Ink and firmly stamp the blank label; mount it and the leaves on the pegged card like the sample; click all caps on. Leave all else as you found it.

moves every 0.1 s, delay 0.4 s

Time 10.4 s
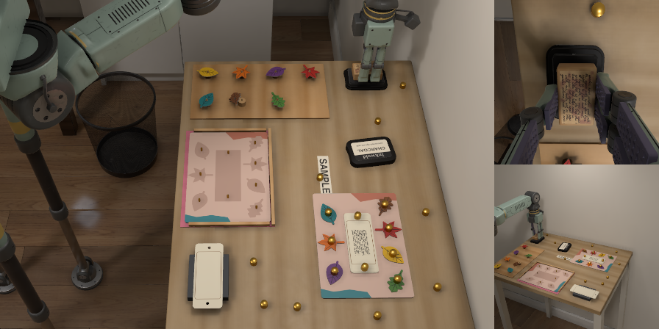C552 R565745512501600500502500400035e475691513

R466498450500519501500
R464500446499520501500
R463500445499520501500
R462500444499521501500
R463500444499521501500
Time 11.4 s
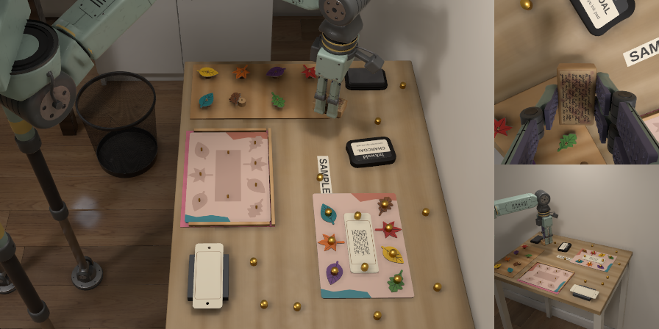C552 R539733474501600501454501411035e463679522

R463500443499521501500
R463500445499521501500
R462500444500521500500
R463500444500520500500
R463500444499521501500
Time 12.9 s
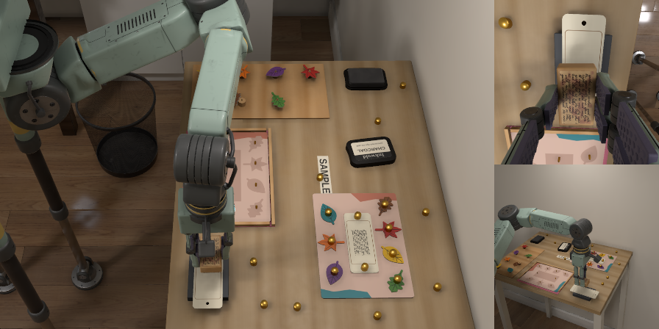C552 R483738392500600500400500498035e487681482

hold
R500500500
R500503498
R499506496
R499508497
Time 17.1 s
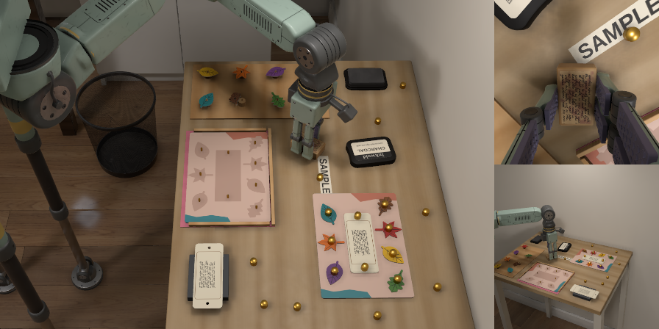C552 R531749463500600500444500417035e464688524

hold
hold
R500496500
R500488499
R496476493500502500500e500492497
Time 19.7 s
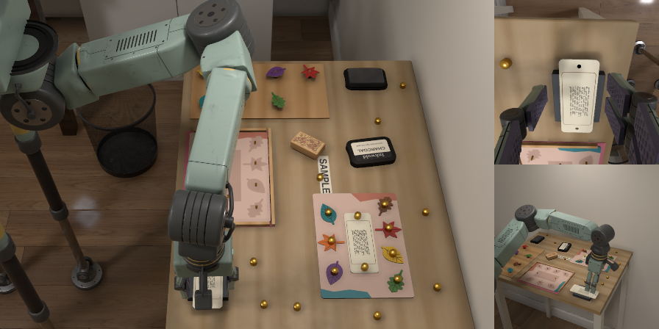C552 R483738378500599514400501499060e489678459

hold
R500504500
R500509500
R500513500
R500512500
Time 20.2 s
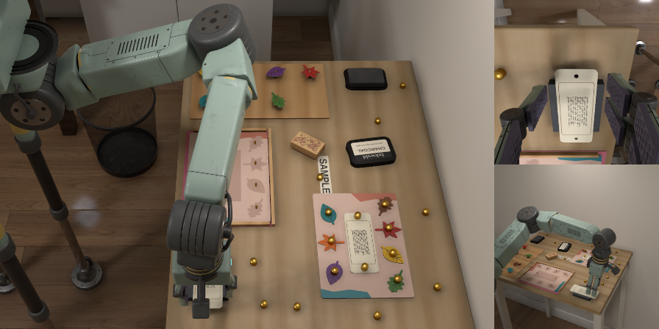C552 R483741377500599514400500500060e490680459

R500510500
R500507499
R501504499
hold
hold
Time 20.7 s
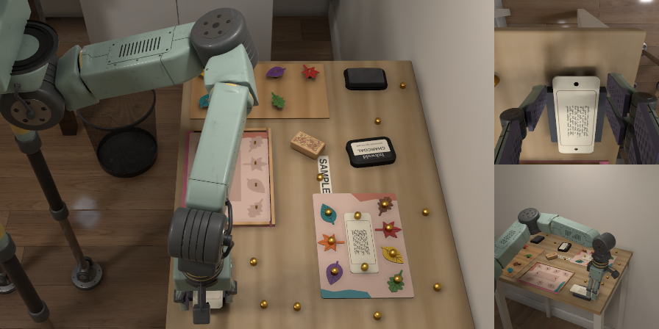C552 R483746377500599514400500500060e491682458

hold
R500500500500500500485
hold
hold
hold
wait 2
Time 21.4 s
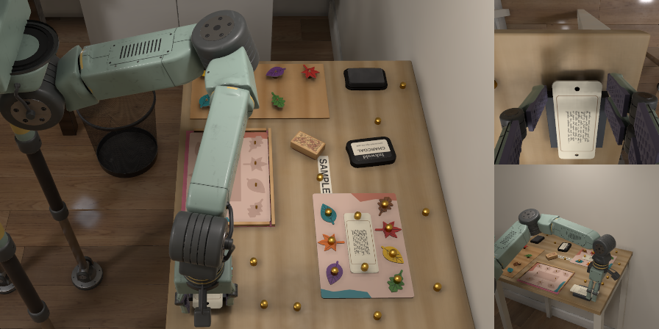C552 R483748377500599514400500500060e491683458

R500495502500499499493
R500486503500497499504
R500480510499489498500
R502482521498477497500
R503487532497466496500e493488539
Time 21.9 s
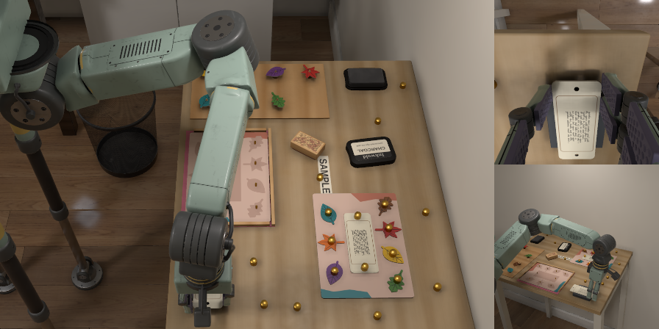C552 R483748377500599514400500500049e491683458

R503494538496459496500e496504546
R503499540496456497500e494508548
R504501541497455497500
R504500541497455498500e486503547
R503500541497454498500e485509547
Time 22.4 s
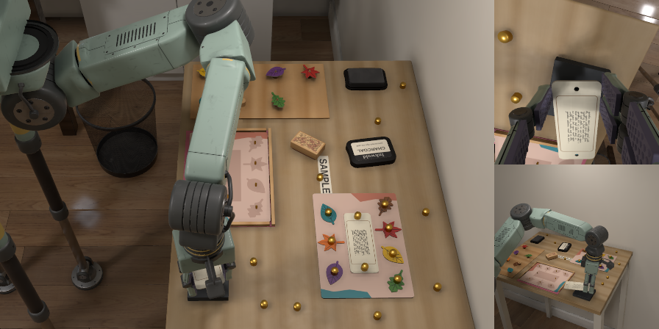C552 R484740385501599511405504468049e488676469

R504501541496454499500e479505548
R504500541497455499500e473496546
R503499541497455500500
R503500541496454501500
R504501540496455501500
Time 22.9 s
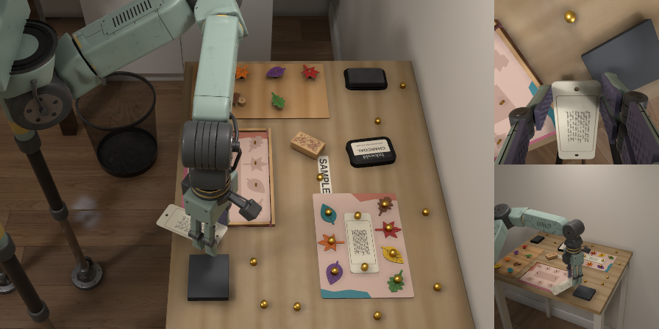C552 R486740406500600503458503409049e482680495

R504500540497455502500e466504537
R504500541497455503500e468515536
R503500541496455503500e464512533
R503500540496456504500e460502528
R503500539497456505500e459497524
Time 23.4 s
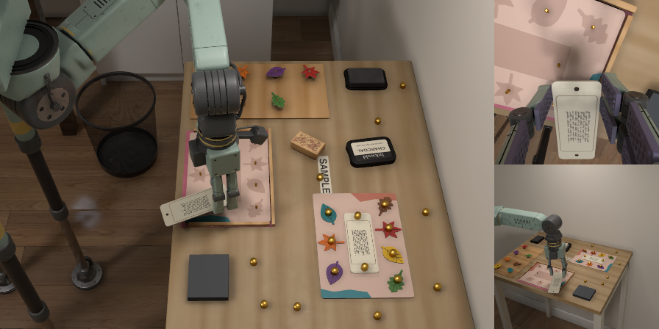C552 R488740428500600496538496408049e466677518

R504504536497460505500
R503510530498467504500
R502514520499479503500
R501514509499490501500
R500510502500497500500
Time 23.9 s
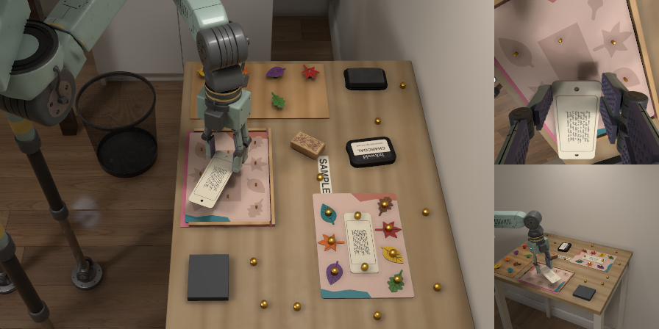C552 R490740449500599489594496466049e445681535

R500505500
hold
R500500500
hold
R499502500
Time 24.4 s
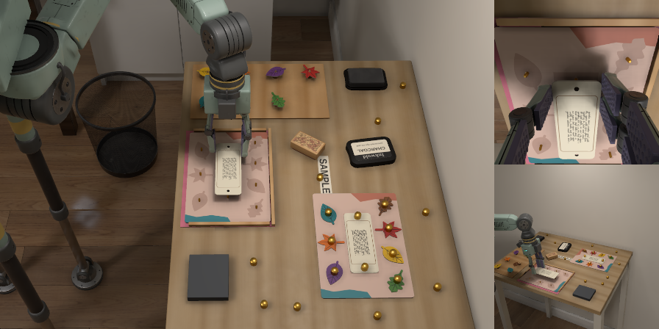C552 R491745458500599486600500500049e437682540

R499506500
R500508500
R500507499
R500504499
R500502500
hold
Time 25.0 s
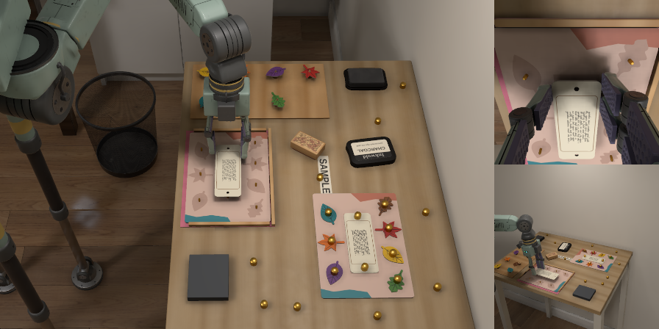C552 R490746458500599486600500500049e437682540

hold
hold
R500500500500500500510
R500500500500500500507
hold
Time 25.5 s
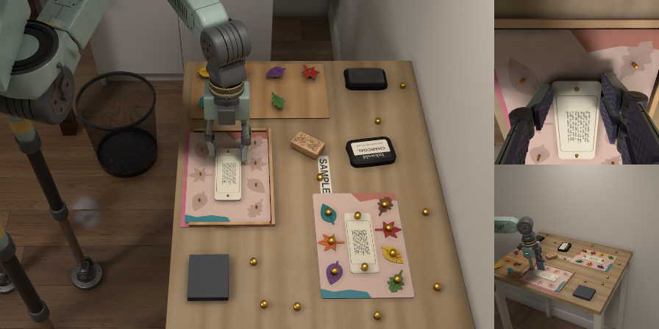C552 R490749458500599486600500500049e437683540

hold
R500495500
R500488501500501500500
R501478510501503499500
R503469524502506499500e483496505
R504471540503510499500
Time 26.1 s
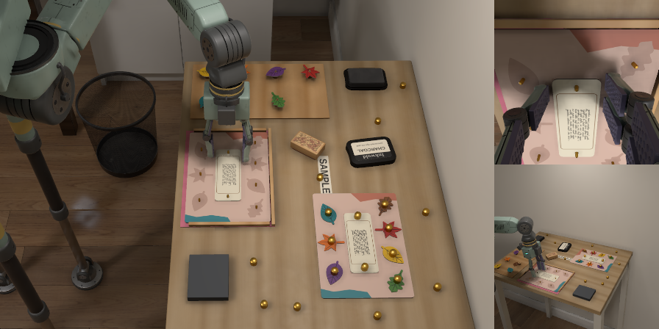C552 R490749458500599486600500500056e437683540

R506484553503514499500
R507495561504517499500
R507500564505517499500
R507501564506517499500
R507501563505517499500
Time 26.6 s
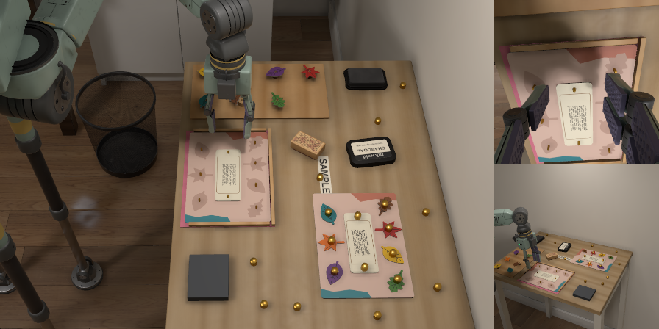C552 R492737468501599489600498491056e430681541

R507503557505516500500
R505507545504512500500e491512504
R504511530503508500500
R502513515502504500500
R501510504
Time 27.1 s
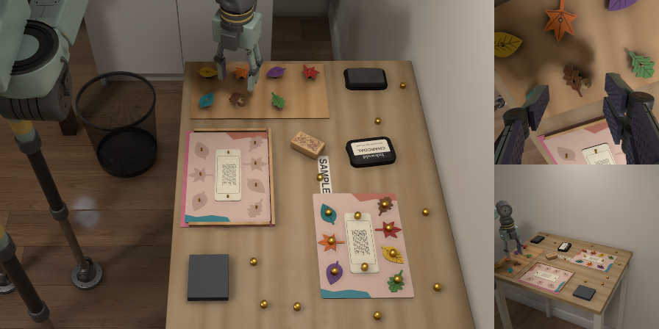C552 R495736497500600495593498464056e417687546

hold
hold
hold
R499506500500500500489
R499512500500499500500
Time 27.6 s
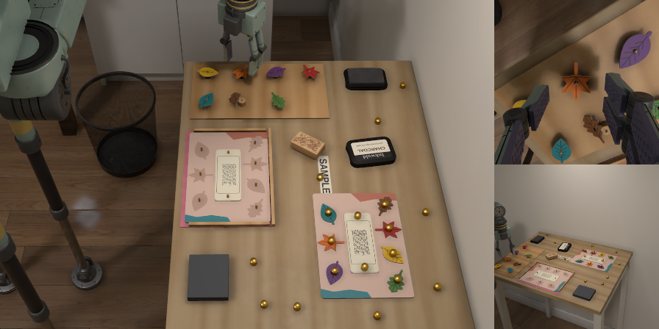C552 R497740514500600499587500450056e414692548

R499514499
R500511499
R500508500
R500505500
R500502500
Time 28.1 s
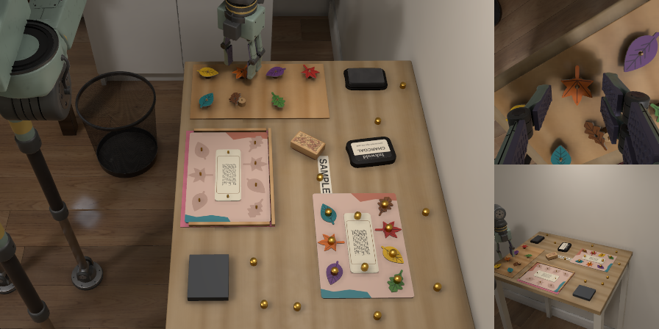C552 R497743514500600500587500450051e414693548

hold
hold
R500500500500500500487
hold
hold
hold
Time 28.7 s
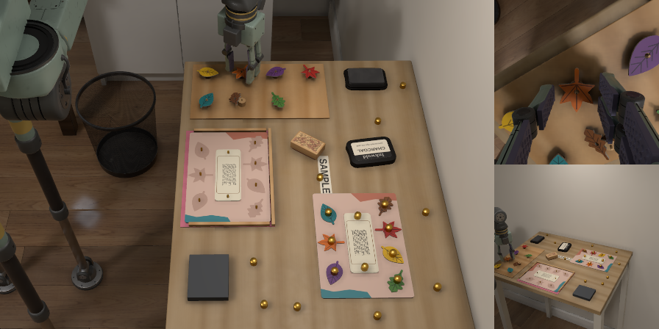C552 R497747514500600500587500451045e414695548

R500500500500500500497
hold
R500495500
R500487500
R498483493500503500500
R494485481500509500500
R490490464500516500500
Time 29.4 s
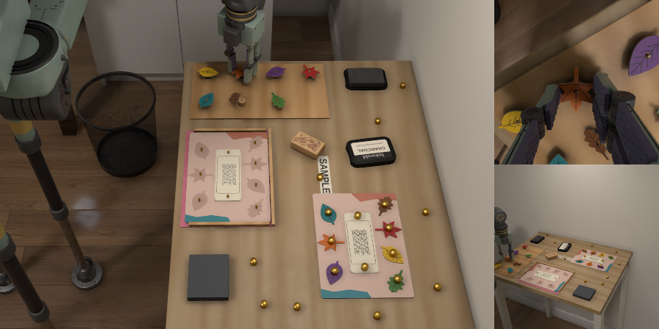C552 R497747514500600500587500451034e414695548

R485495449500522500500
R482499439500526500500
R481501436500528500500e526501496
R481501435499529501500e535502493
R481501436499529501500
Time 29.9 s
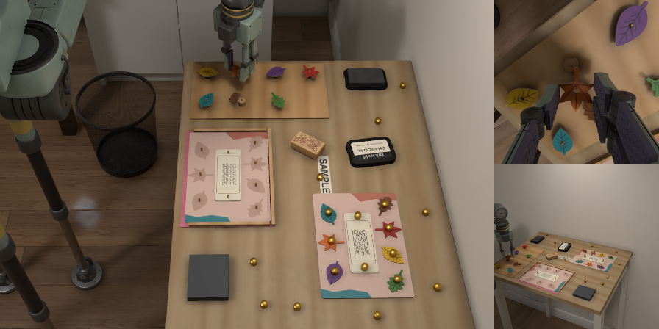C552 R494741506500600500580500440034e415691548

R482500437499528501500
R482500436499528500500
R483503442499526500500
R486509452499521500500
R490512467499514501500
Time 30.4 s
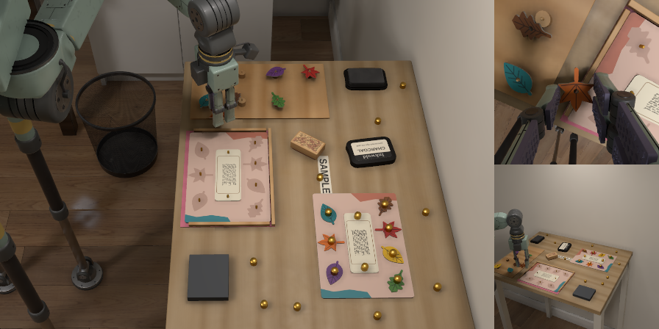C552 R485740474500600501542501409034e430690544

R496513484499507501500
R499510496
R500505499
hold
hold
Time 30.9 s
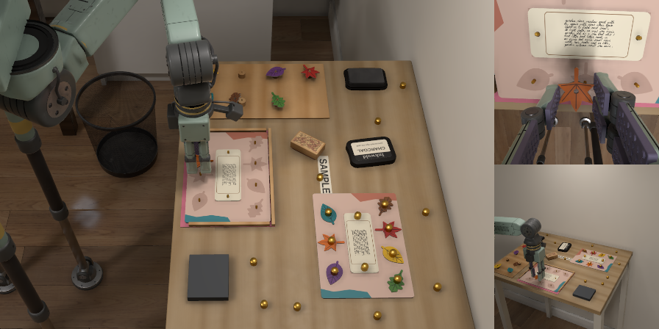C552 R476743447500600501502501400034e452687533

hold
R501503500
R501507499500499500500e503506500
R501508499
R500506500
R500504500
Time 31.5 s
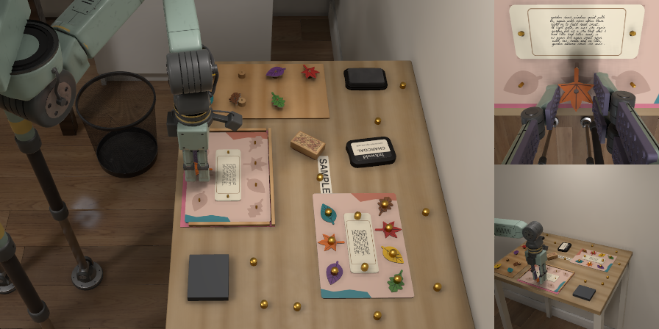C552 R476746446500600500500500400034e453688533

R500503500
hold
hold
hold
R500500500500500500511
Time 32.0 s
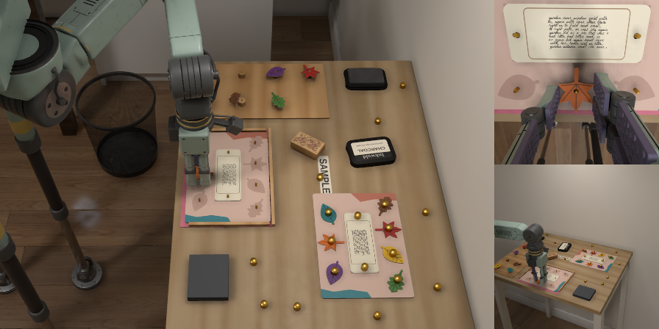C552 R476749445500600500501500400034e454691533

hold
hold
hold
hold
hold
R501496501
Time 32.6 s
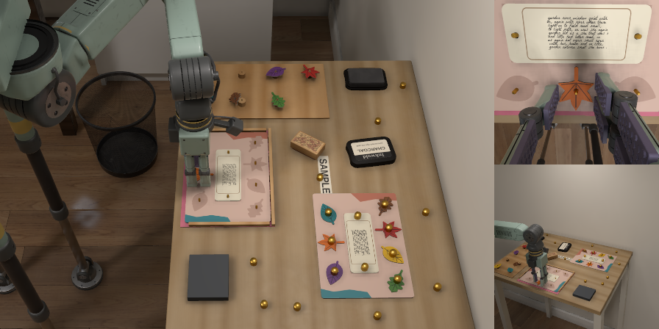C552 R476749445500600500501500400036e454691533

R503488504500501500500
R510476513500506500500
R522464526500512500500
R533466538500517500500e476492512
R539480546500520500500e476496512
R543492551500522500500e477495510
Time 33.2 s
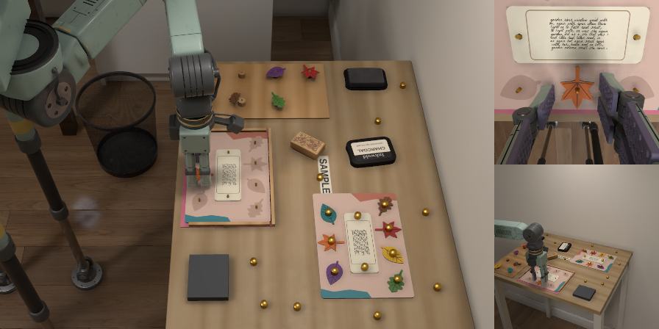C552 R477747446500600500500500400045e453690533

R543499552500523500500e483497507
R544500552501523499500
R544501552501523499500e495498502
R544501551501522499500e500496499
R544500552501522499500e505501498
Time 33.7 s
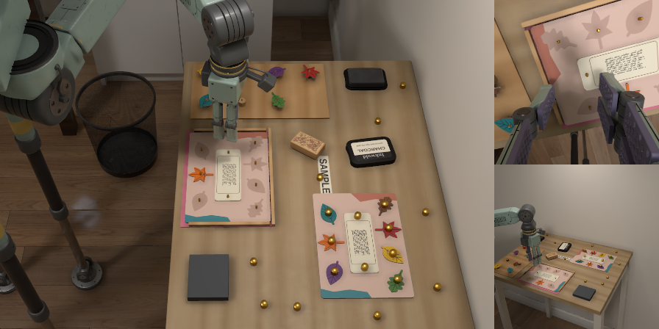C552 R491734463500600499474499403045e442688539

R543501550500522499500
R543501550500523499500
R538505545501520499500
R531512536501516499500
R521516524501511499500
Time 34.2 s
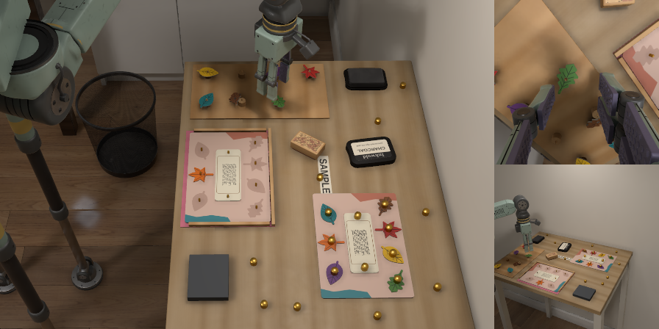C552 R517734493499600499435499424045e441688540

R511516512
R504511503
R501506500501500499500
hold
hold
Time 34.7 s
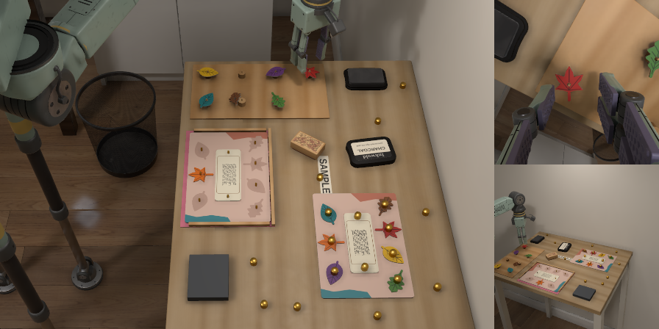C552 R534738513499600499414499449045e449693537

hold
R500506500
R500511500
R500513500
R500511500
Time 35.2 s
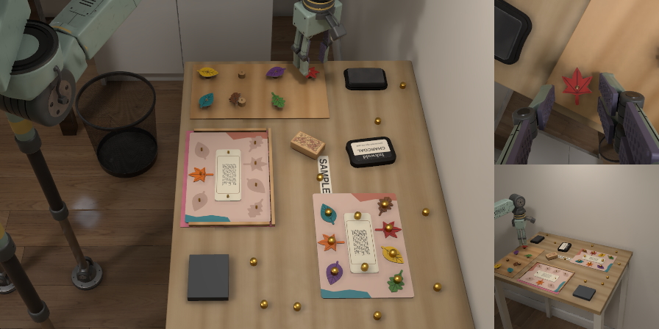C552 R535741514500600500413500450045e449694537

R500508500
R500506500
hold
hold
hold
